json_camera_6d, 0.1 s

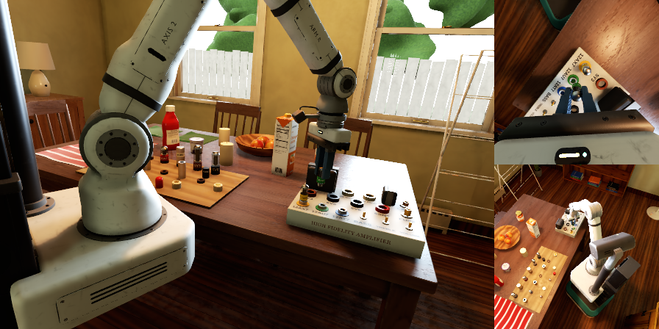R 194 20 750, -6 94 33, -37 -33 87, 19. Base. Camera 400, 6 -94 -32
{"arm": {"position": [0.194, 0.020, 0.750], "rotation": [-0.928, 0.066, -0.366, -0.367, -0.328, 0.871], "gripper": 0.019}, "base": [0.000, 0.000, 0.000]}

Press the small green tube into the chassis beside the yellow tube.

{"arm": {"position": [0.203, 0.047, 0.752], "rotation": [-0.930, 0.066, -0.360, -0.361, -0.328, 0.873], "gripper": 0.000}, "base": [0.000, 0.000, 0.000]}
